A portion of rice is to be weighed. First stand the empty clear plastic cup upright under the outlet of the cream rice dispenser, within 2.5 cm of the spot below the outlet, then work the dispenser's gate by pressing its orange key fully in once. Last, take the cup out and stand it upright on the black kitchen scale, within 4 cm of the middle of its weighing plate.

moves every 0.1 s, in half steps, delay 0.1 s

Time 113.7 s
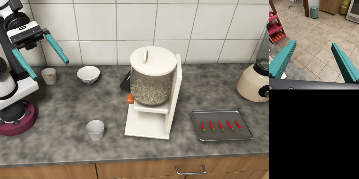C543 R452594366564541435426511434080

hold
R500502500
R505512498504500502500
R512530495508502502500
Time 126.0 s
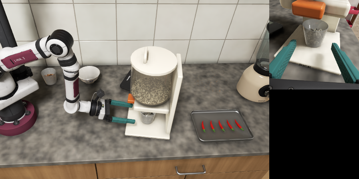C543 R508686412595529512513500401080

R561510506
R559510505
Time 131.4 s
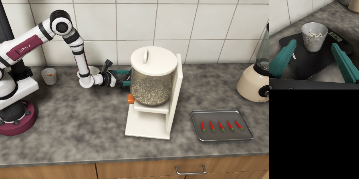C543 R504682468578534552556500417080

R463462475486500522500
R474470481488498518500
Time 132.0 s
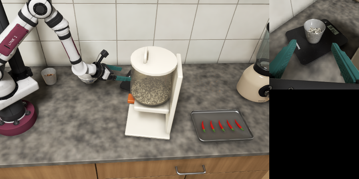C543 R497674463572550549556500417080

hold
hold
hold
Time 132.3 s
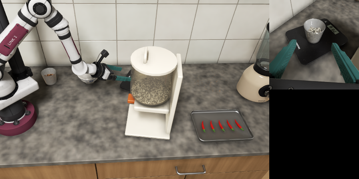C543 R497674463572550549556500417080

hold
hold
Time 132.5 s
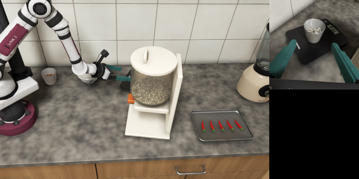C543 R497674463572550549556500417080

hold
hold
hold
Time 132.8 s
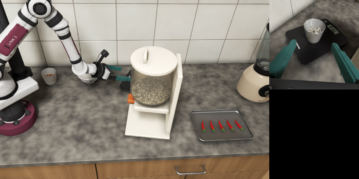C543 R497674463572550549556500417080

hold
hold
hold
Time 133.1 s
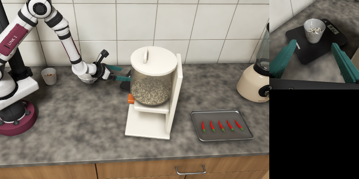C543 R497674463572550549556500417080

hold
hold
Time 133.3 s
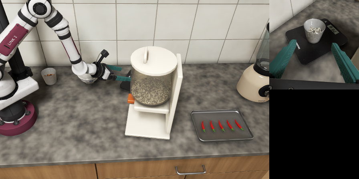C543 R497674463572550549556500417080

hold
hold
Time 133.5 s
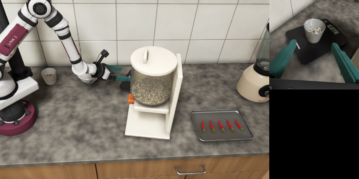C543 R497674463572550549556500417080

done
